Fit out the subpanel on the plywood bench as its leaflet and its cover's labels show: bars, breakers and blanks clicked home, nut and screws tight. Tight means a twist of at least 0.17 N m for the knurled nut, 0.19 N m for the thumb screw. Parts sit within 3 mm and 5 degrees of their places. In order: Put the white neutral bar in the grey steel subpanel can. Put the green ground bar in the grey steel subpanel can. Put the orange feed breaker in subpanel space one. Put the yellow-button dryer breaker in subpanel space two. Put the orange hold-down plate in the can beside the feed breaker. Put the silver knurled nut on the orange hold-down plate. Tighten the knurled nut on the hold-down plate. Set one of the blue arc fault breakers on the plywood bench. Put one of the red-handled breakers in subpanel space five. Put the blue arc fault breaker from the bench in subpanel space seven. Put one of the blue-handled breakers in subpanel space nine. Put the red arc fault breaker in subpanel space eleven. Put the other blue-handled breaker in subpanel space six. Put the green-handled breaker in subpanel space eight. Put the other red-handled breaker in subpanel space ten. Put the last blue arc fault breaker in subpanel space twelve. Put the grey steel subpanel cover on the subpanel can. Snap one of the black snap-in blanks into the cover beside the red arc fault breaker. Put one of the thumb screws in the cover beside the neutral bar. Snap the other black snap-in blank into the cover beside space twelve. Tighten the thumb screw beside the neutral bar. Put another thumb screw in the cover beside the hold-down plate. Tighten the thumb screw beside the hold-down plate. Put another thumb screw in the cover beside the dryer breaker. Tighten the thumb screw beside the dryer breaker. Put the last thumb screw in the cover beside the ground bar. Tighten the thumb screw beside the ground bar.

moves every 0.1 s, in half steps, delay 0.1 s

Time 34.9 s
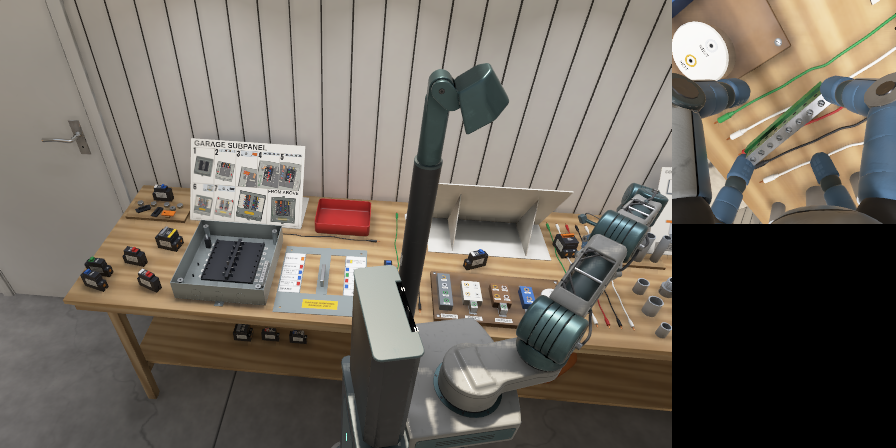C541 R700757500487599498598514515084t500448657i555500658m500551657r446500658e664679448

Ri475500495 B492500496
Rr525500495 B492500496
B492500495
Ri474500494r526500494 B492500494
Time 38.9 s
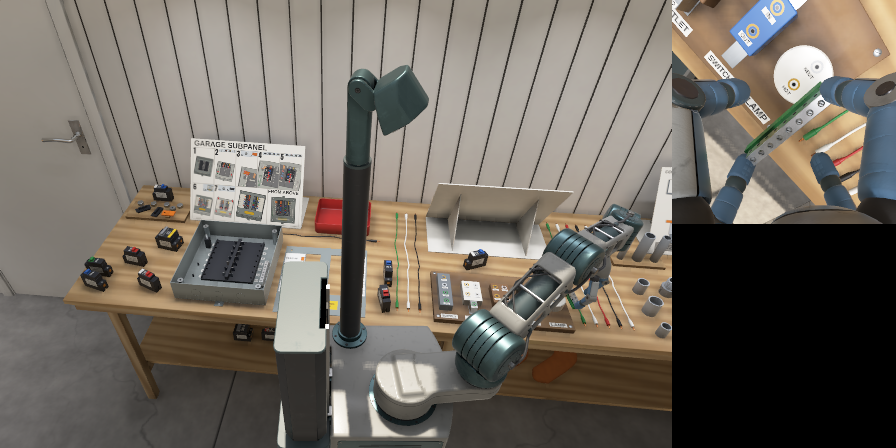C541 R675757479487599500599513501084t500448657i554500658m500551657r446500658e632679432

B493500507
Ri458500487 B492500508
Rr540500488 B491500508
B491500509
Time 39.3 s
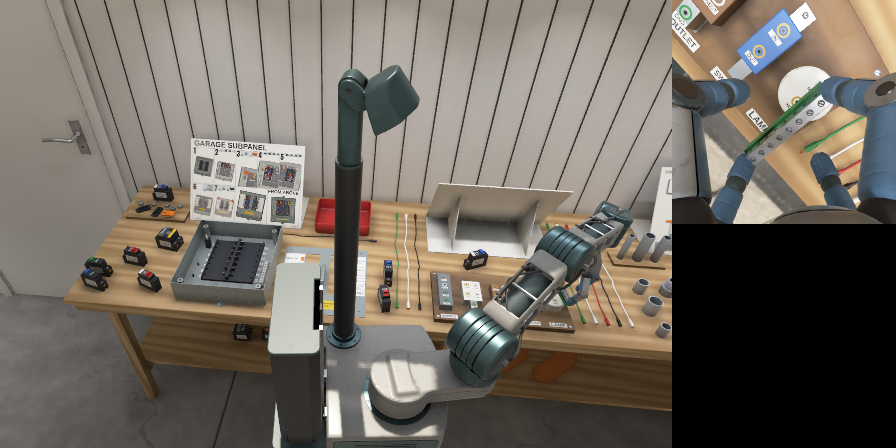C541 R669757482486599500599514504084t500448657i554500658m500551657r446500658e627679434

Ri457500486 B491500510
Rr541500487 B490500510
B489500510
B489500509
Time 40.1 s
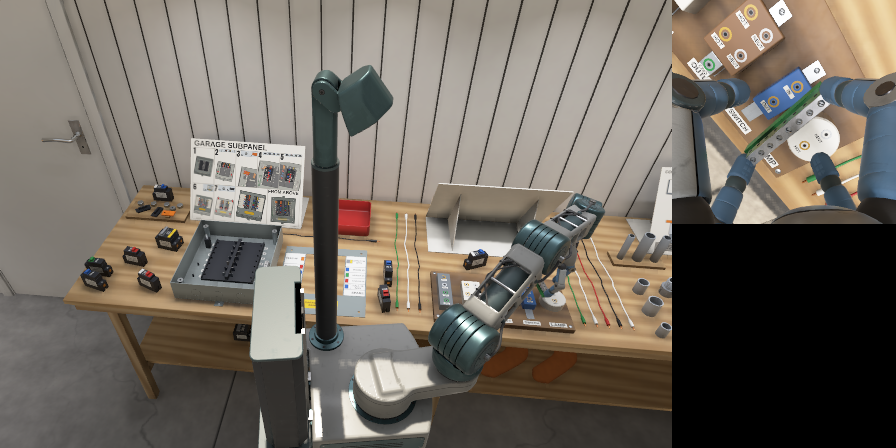C541 R655757490487599499599513510084t500448657i554500658m500551657r446500658e616679440

Rr543500486 B492500508
B493500506
B494500506
B495500505
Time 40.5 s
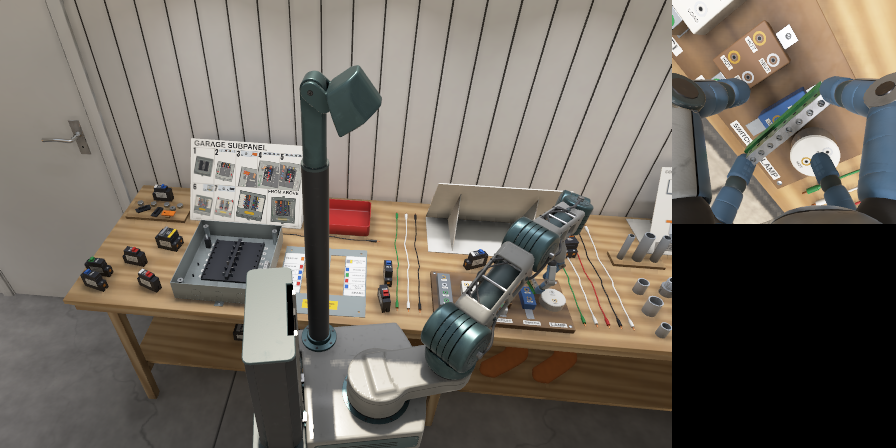C541 R650757492487599499598513512084t500448657i554500658m500551657r446500658e612679442

Rr544500486 B496500504
B497500503
hold
B497500502
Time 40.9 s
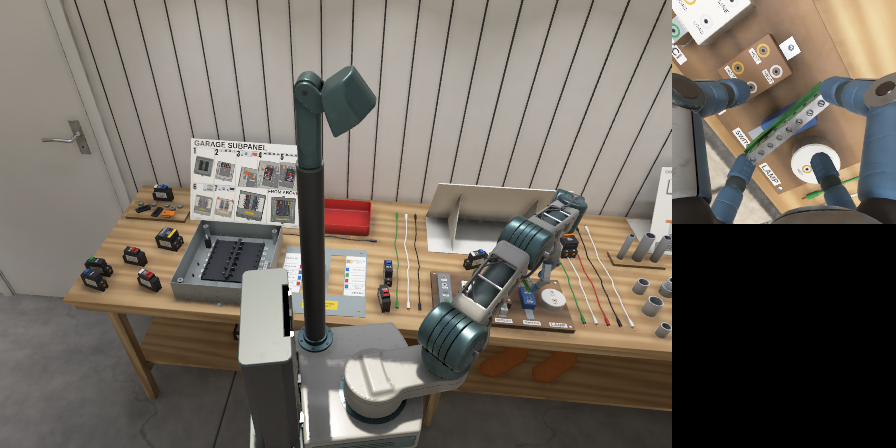C541 R647757494487599498598513513084t500448657i554500658m500551657r446500658e610679442

B490500509
B480500520
B468499531
R496498502 B458499540
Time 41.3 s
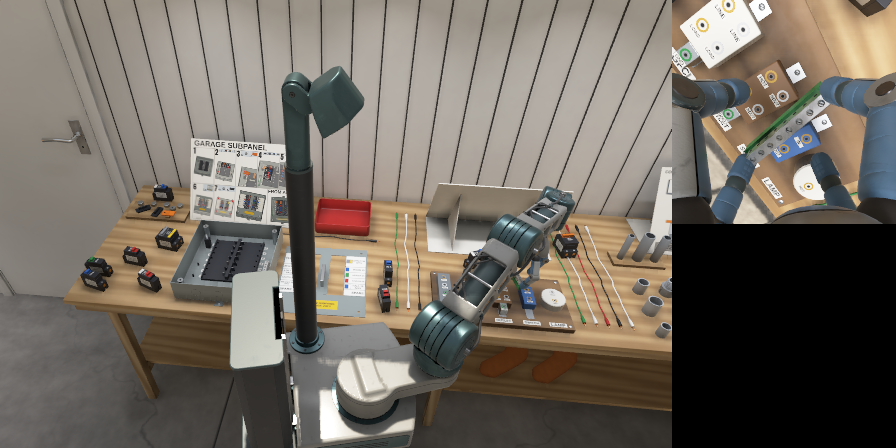C541 R634757500486599498597514518084t500448657i554500658m500551657r446500658e599679446

R496498502 B450498548
B443497554
R496498502 B438497559
B436497559
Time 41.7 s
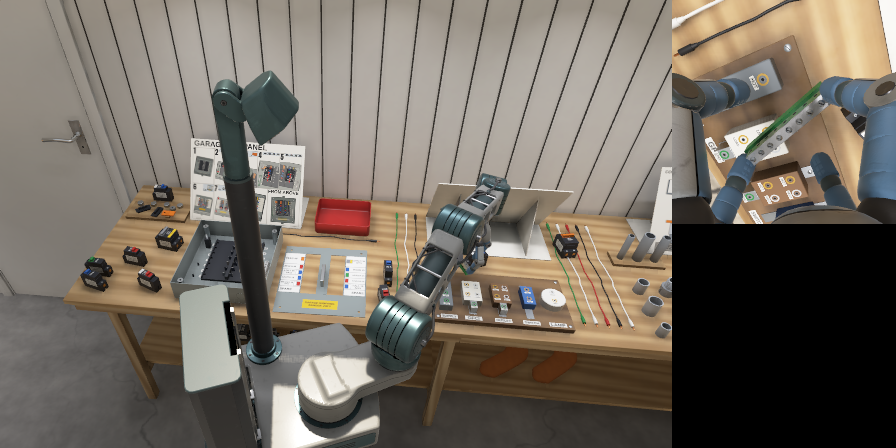C541 R590757514487599495593514534084t500448657i554500658m500551657r446500658e564679455

B436496560
B438497559
B441497554
B447497549
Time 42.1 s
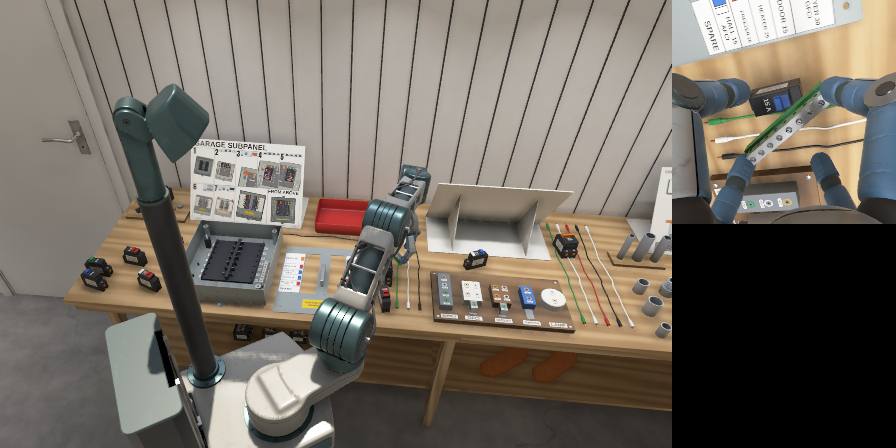C541 R540757520488599493586513550084t500448657i554500658m500551657r446500658e525679458

B455498542
R503500500 B465499531
B476499521
B487499512
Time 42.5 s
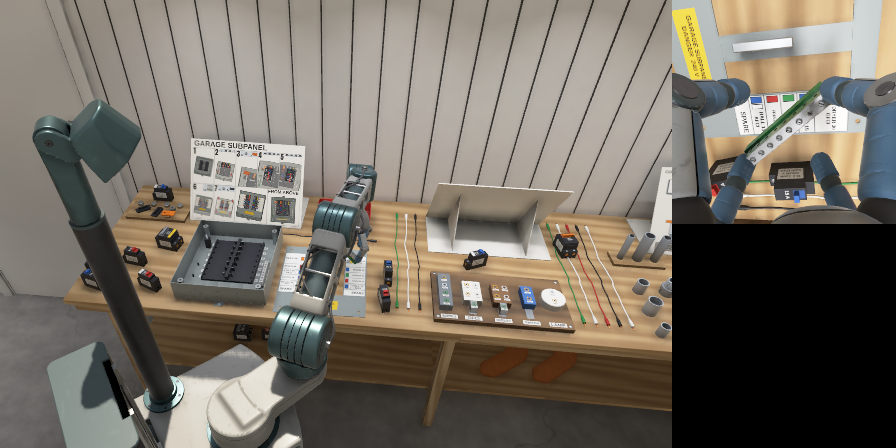C541 R511757519489599492580513558084t500448657i554500658m500551657r446500658e503679456

R503502500
hold
hold
hold
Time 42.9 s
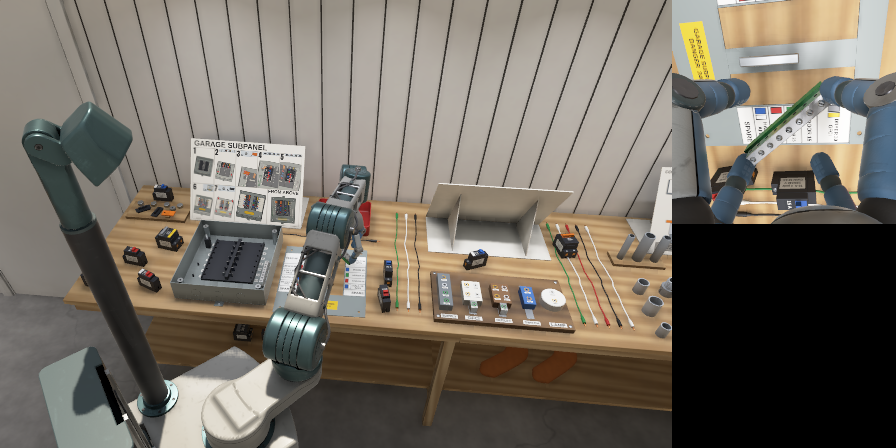C541 R510757519489599492580513559084t500448657i554500658m500551657r446500658e502679455

hold
hold
hold
B500500500
R474500500503486500500
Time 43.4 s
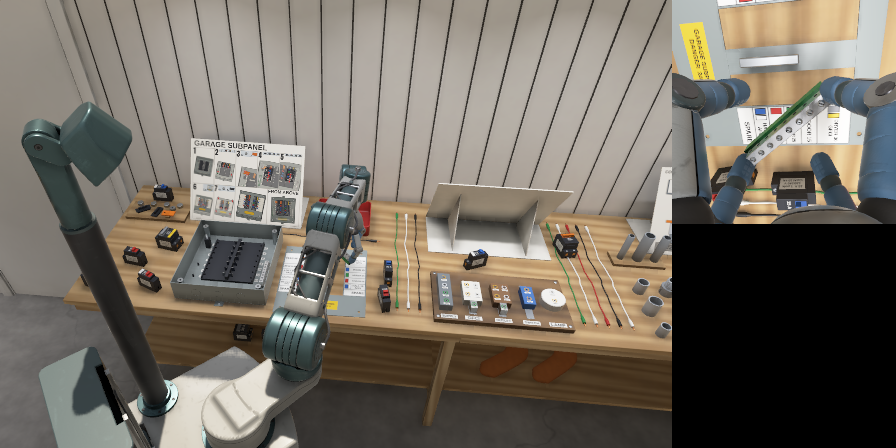C541 R509757519489599492580513559084t500448657i554500658m500551657r446500658e501679456

R433500500506462499500
R399498501507444498500
R391498502507438498500
R393500502505438497500
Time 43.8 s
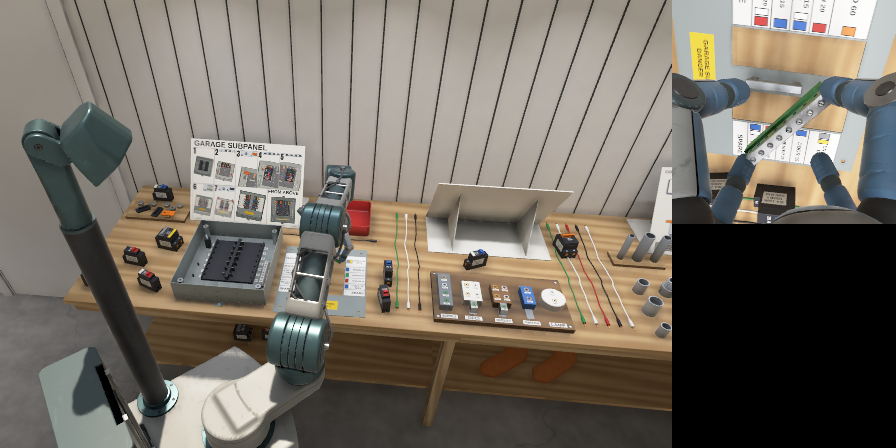C541 R494757519492599493559510580084t500448657i554500658m500551657r446500658e492677454

R393500502504440498500
R389500501504440498500
R391500502504438498500e442510502
R393498502502438497500e439512503
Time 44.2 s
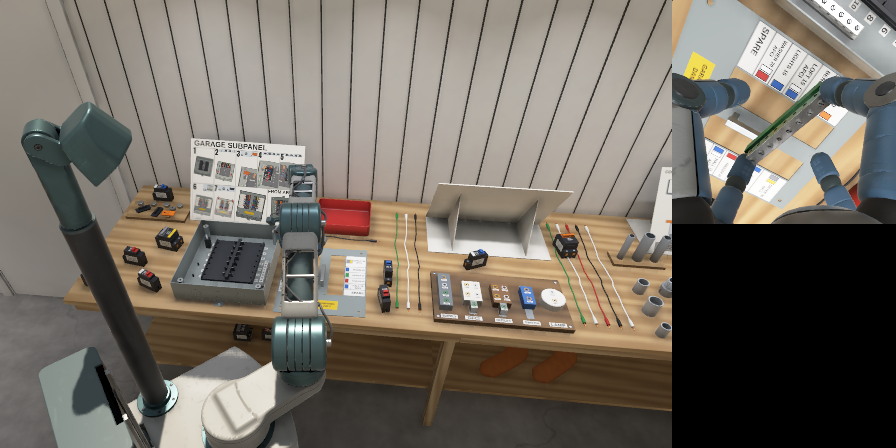C541 R471757520497600494517506598084t500448657i554500658m500551657r446500658e480677454

R395500501502440497500
R391500502502438497500
R391500502501438496500
R392500501501440496500
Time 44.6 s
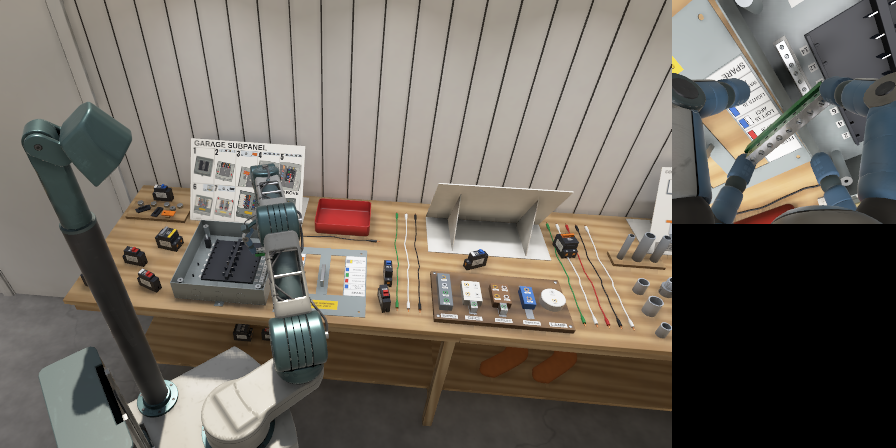C541 R448757520502600495471505596084t500448657i554500658m500551657r446500658e465679456

R392500501501440496500
R393500502498438496500
R393500502498438496500
R391500502498438496500
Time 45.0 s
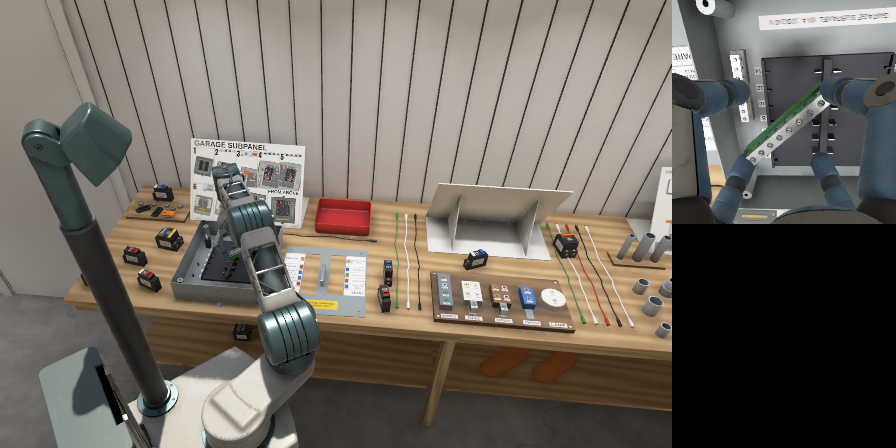C541 R425757521506600496432507573084t500448657i554500658m500551657r446500658e448681459

R392500501497440495500
R395500501497440495500
R398502503497438495500
R412508501497446495500
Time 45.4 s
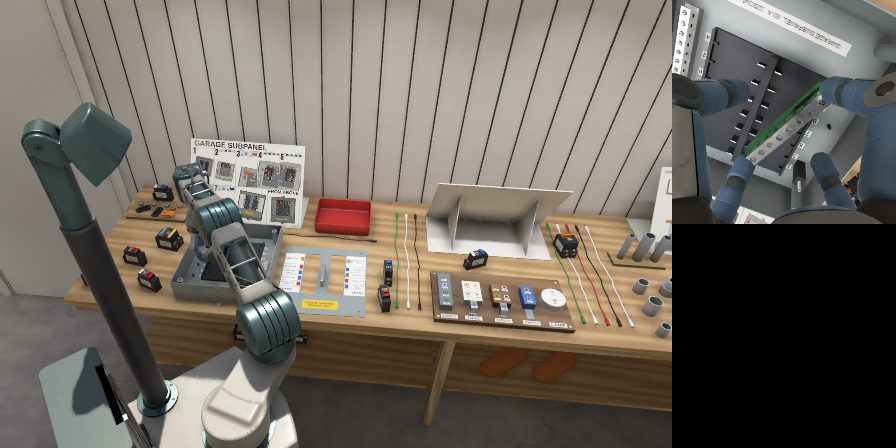C541 R402758521511599497407511535084t500448657i554500658m500551657r446500658e427682462

R432522499498460496500
R457538499500476497500
R479552501501490498500
R492562501
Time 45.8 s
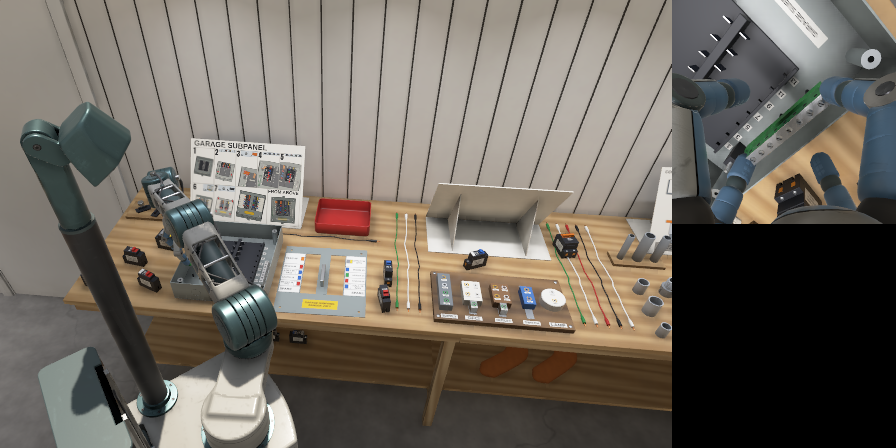C541 R390763521514599498401514510084t500448657i554500658m500551657r446500658e416687463

R496566499
R500550500
hold
R500502500
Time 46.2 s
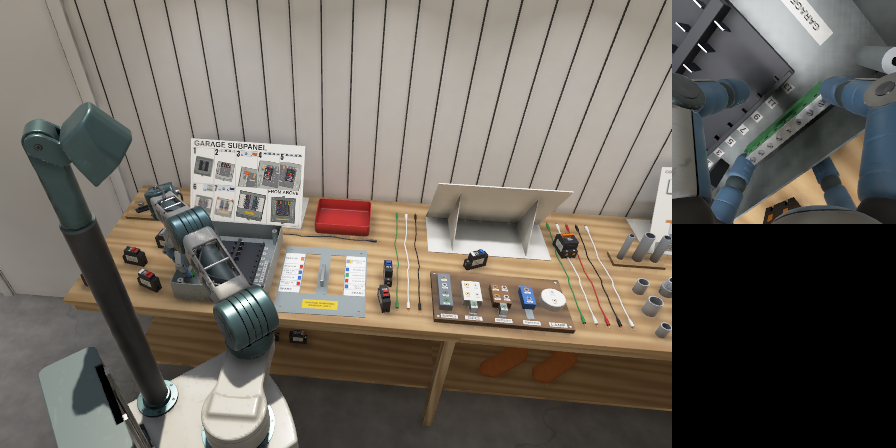C541 R389775521514599499401514509084t500448657i554500658m500551657r446500658e417692464

hold
hold
R500500500
R500500500
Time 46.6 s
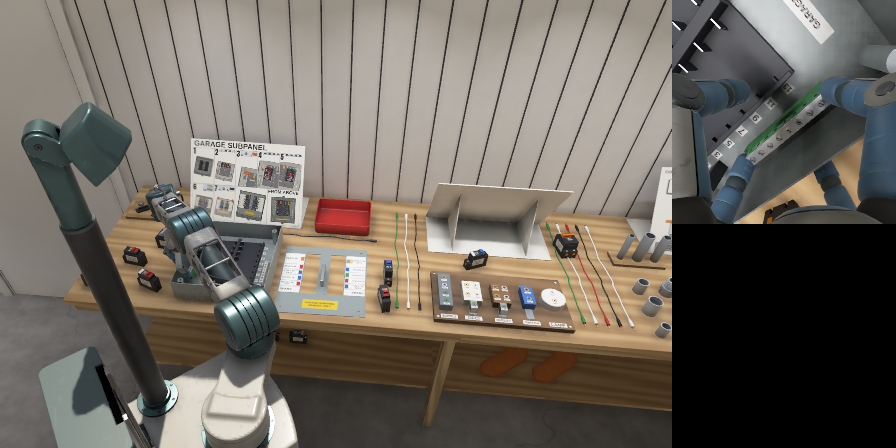C541 R389775521514599499401514510084t500448657i554500658m500551657r446500658e417692464

R500504500
R500508500
R500510500
R500510500
R500510500e500514503
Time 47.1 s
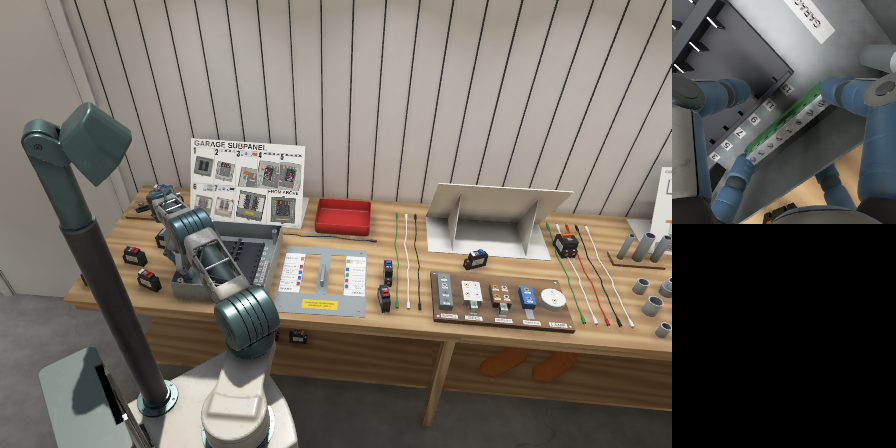C541 R389777521514599499401514509084t500448657i554500658m500551657r446500658e417693465

R500510500
R503510500
R500510500
R500510500
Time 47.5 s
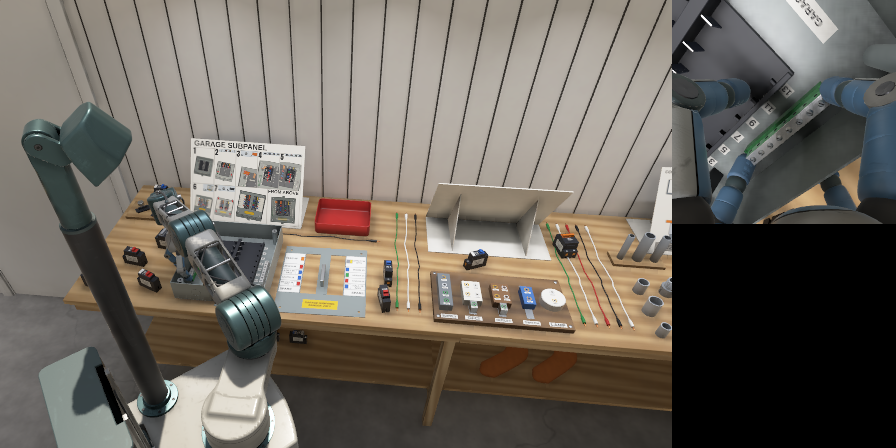C541 R389780521514599499401514509084t500448657i554500658m500551657r446500658e417695465

R500512500
R500516500
R500520500
R500524500
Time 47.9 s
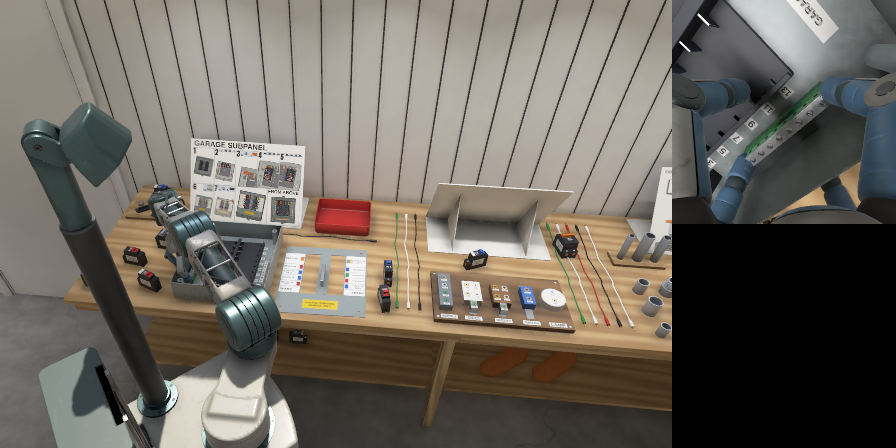C541 R389780521514599499401514510084t500448657i554500658m500551657r446500658e417695465

R501528498
R500532500
R500534500
R499504502
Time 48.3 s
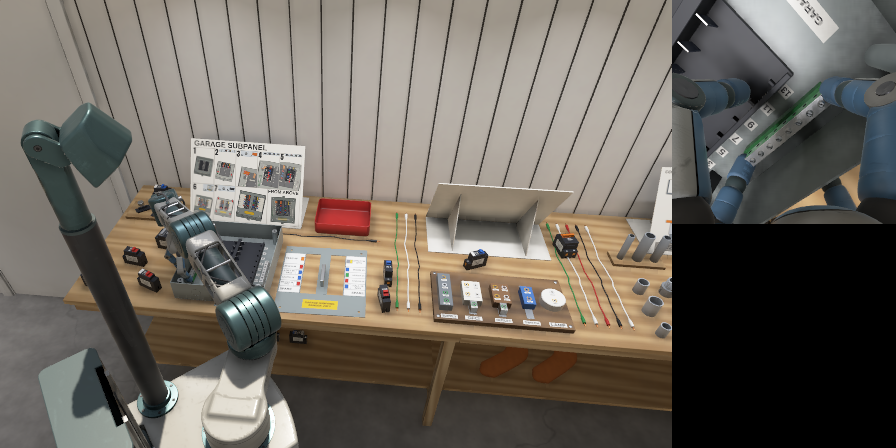C541 R389780522513599499401513510084t500448657i554500657m500551657r446500657e417696465

hold
hold
R500504500
hold
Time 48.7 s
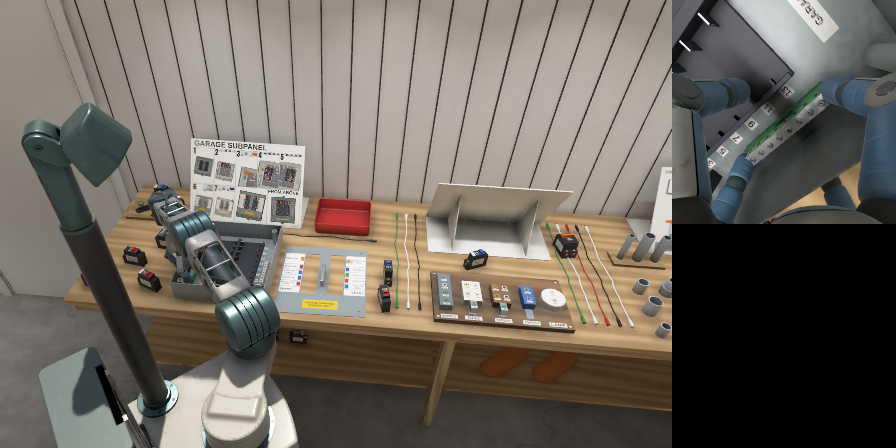C541 R389780522514599499401514510084t500448657i555500658m500551657r447500657e417695465

hold
R501502498
R501498498
hold
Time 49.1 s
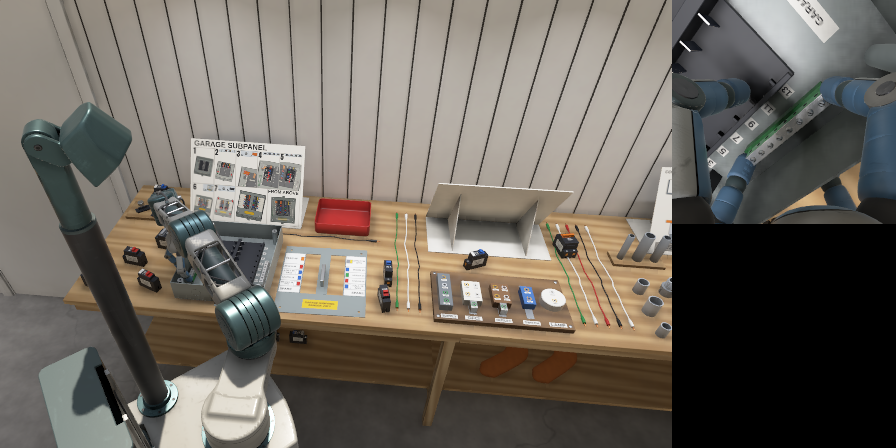C541 R389780522514599499401514509084t500448657i554500658m500551657r446500658e417695465

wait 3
R501498498
hold
hold
Rt500489500i466500491m500512500r534500491
Ri468500492r532500492
Rt500491500i469500493r530500493
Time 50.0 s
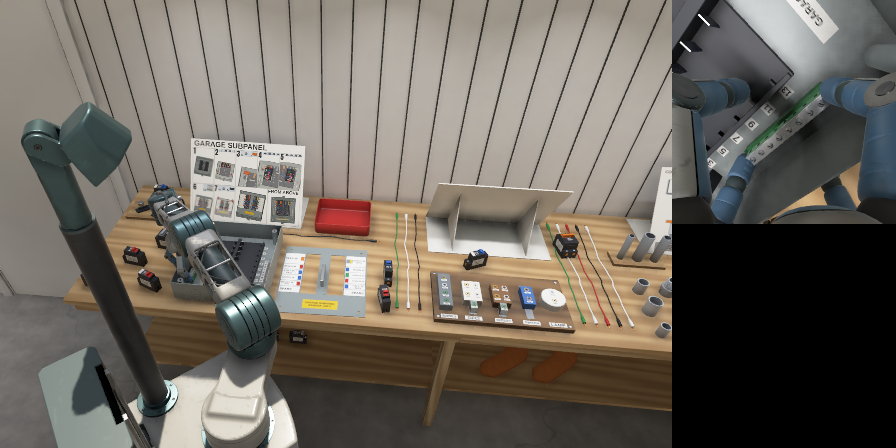C541 R389780521514599499401514509095t500442658i554500658m500557658r446500658e417695465

R501490498i471500493r529500493
R501454498i473500494r527500494
R501412498i474500494r526500494
R501386496i478500495r523500495
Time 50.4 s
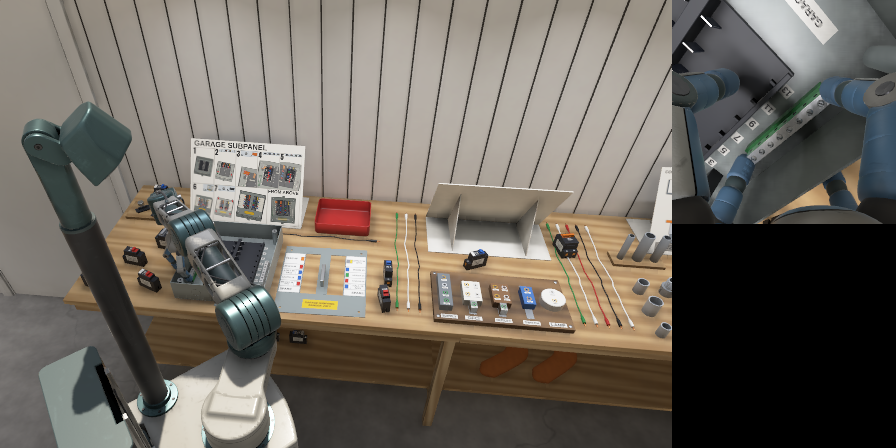C541 R389774522514599499401514510107t500437658i541500656m500563657r458500656e417690463

R503404490i519500503r482500503
R508430473i530500505r470500505
R518450448i528500504r472500504
R528472423i516500501r483500501e560460451
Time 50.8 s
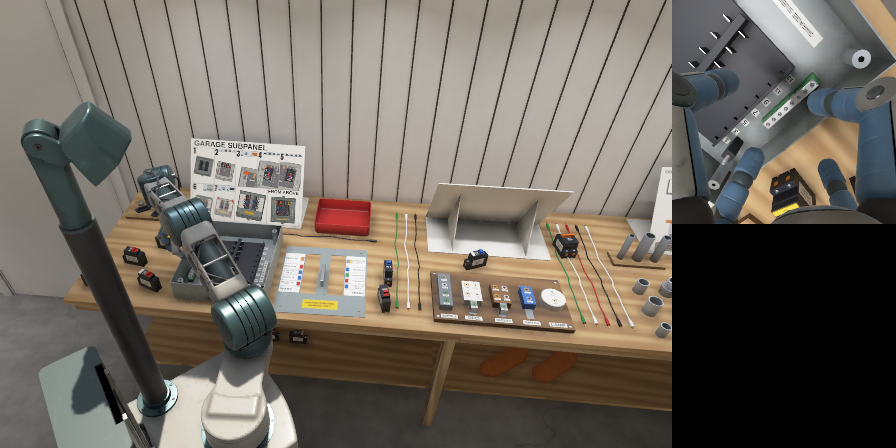C541 R390756517513599499401513510107t500437658i552500657m500563657r448500657e420678458

R531492407
R533500398
R530500404i502500500
R520500439
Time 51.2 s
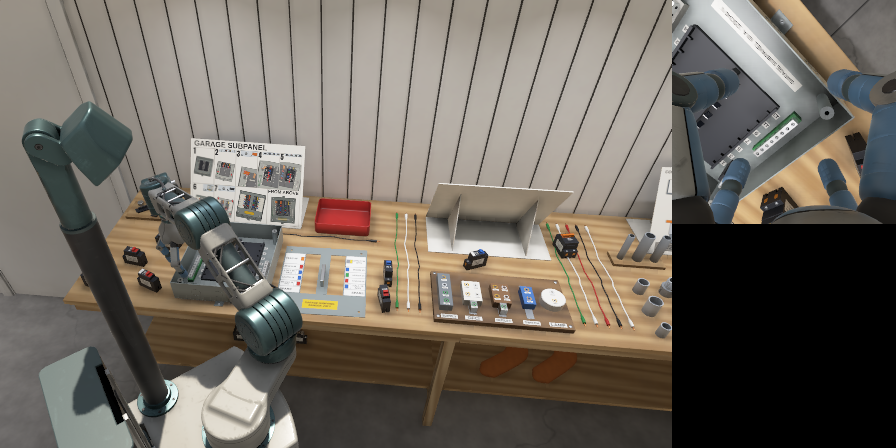C541 R397753498514599500401514510107t500437658i562500658m500563657r437500658e435670445

hold
R498502499
hold
hold
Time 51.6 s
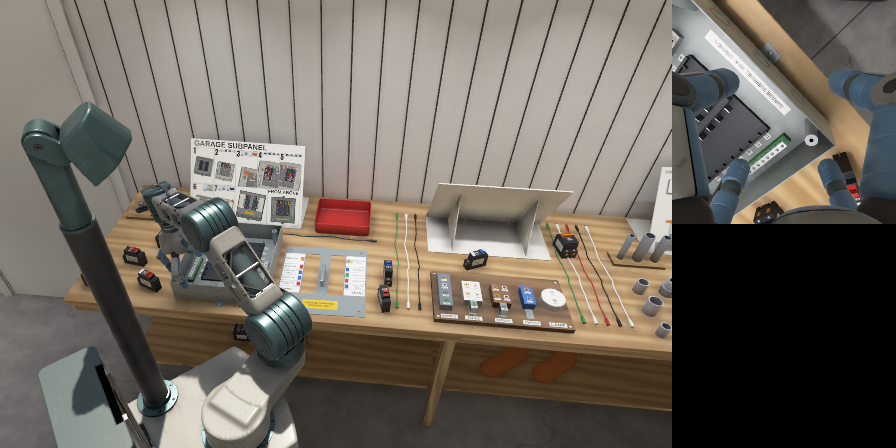C541 R398753493514599499401514509107t500437658i563500658m500563657r437500658e436669443

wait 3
R500500500
hold
hold
B502500497
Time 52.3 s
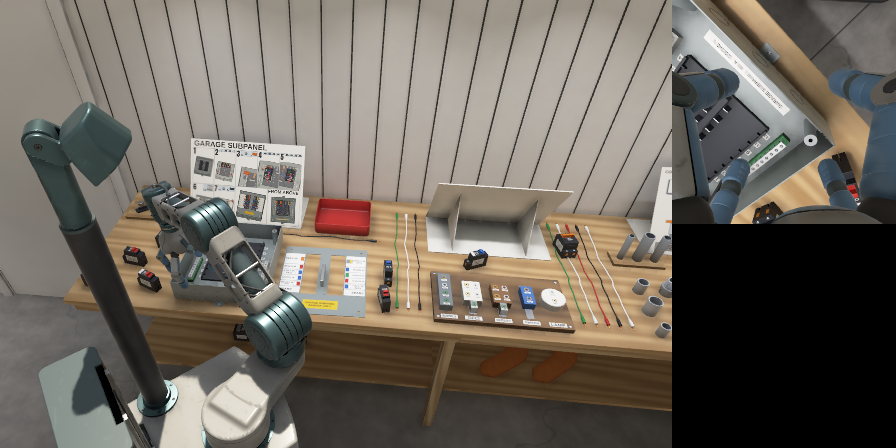C541 R398753493514599499401514509107t500437658i563500658m500563657r437500658e436669443

B507500488
B515500474
R506500502 B523499461
B530499450
